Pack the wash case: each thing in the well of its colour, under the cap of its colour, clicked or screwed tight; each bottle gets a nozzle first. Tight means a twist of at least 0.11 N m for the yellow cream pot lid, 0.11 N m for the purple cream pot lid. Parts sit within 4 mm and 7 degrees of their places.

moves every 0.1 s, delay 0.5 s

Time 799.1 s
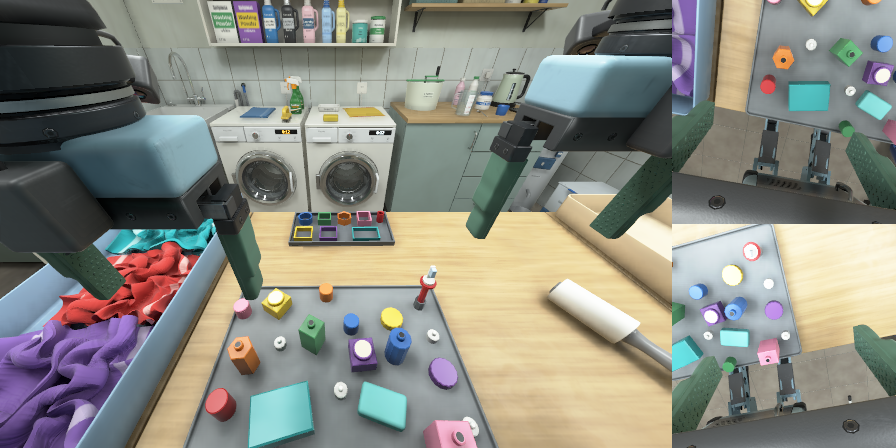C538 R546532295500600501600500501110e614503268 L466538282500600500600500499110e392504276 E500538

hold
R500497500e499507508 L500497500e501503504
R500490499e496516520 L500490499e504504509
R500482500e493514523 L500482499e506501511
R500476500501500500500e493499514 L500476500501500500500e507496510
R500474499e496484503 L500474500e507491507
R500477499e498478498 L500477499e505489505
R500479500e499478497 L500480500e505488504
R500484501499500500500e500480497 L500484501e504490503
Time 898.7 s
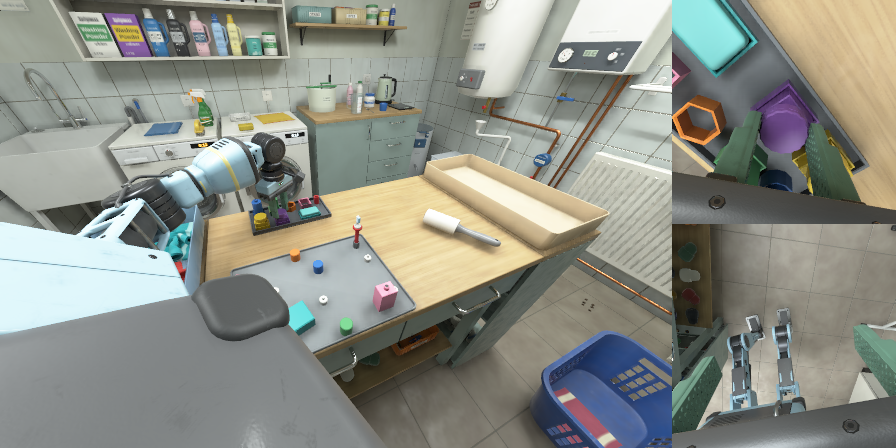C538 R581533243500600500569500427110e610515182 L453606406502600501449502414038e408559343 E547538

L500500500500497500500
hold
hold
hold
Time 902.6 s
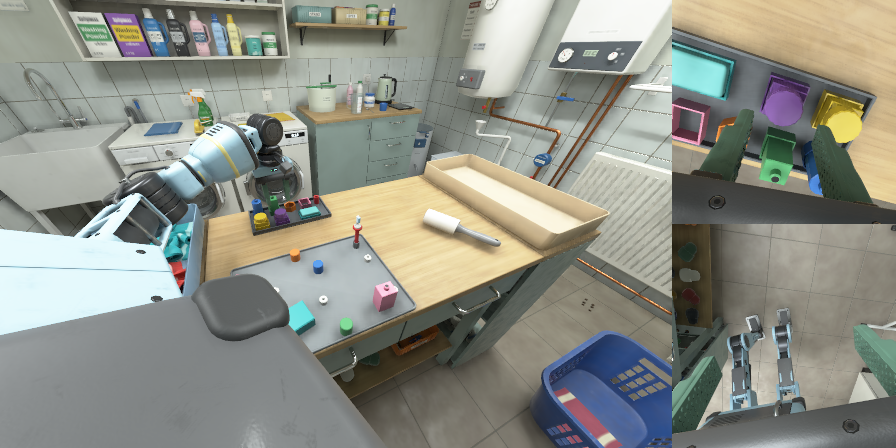C538 R581533243500600500569500427110e610515182 L453594405502600500412502453050e409557344 E547538

hold
Le499494500
Le499490501
hold
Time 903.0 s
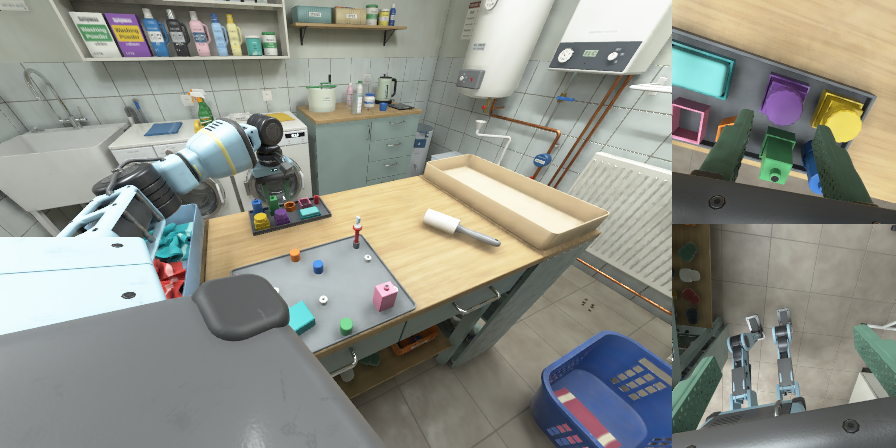C538 R581533243500600500569500427110e610515182 L453594405502600500412502453050e408552344 E547538

Le500495501
Le500494501
Le499493500
L499501500
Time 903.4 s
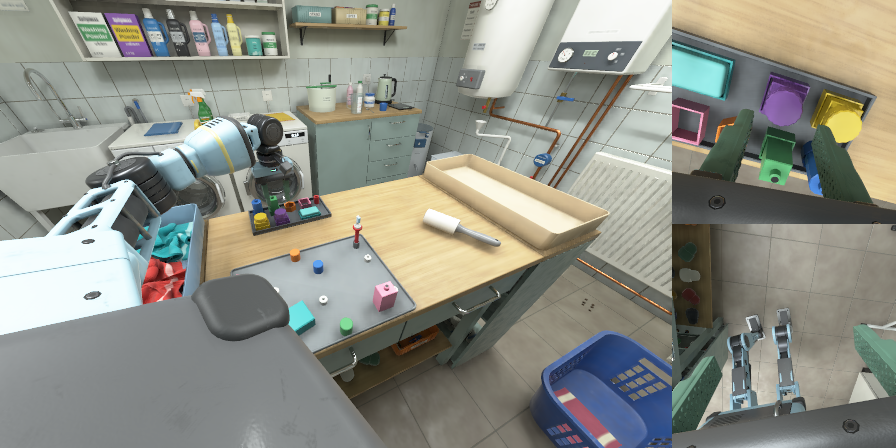C538 R581533243501600500569500427110e610515182 L453594405502600500411501454050e407549344 E547538

Re500500499 Le500492500
L500501500499500500500
Re500500499 L500499500e500492500
Le500493501
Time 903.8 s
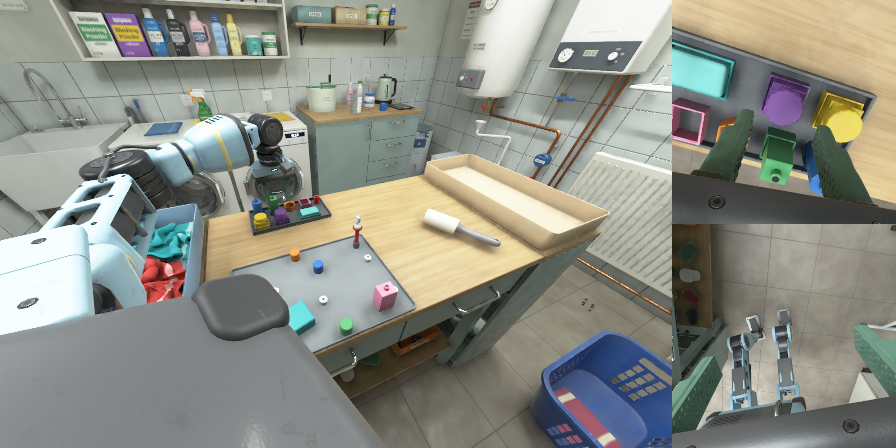C538 R580533243501600500569500427110e610515182 L454594406502600500411502454050e407546343 E547538

Le500493500
hold
Re499499499 Le500492500
Re500503502
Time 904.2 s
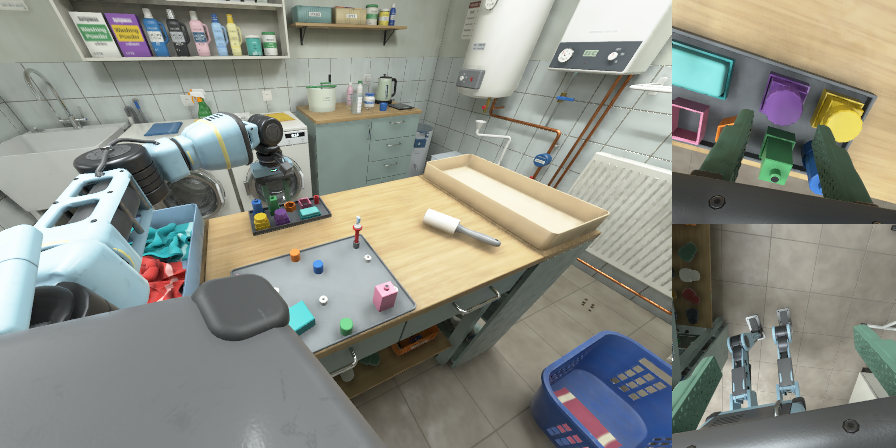C538 R581533243500600500569500427110e610515182 L454594406502600500412502453050e407543343 E547538

Re500502502 Le500490499
Le501487498
L500500500
Le502490499
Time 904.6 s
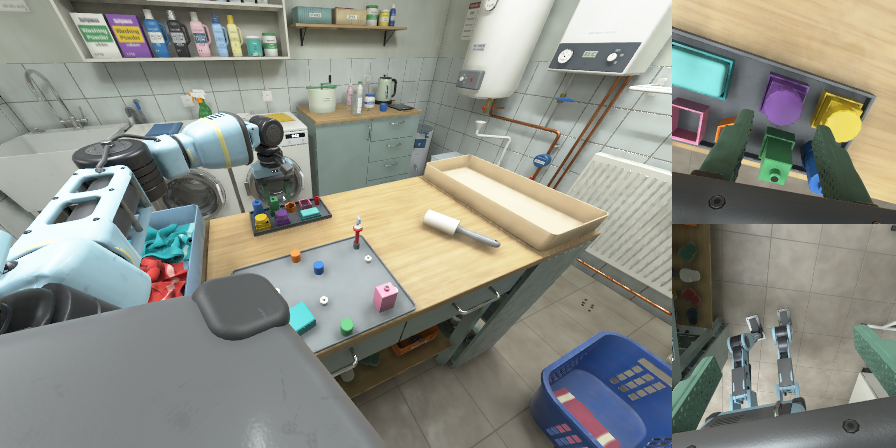C538 R581534244501600500569500427110e610515182 L454595406502600500412501453050e407541344 E547538

Le502489499
Le502489499
hold
hold
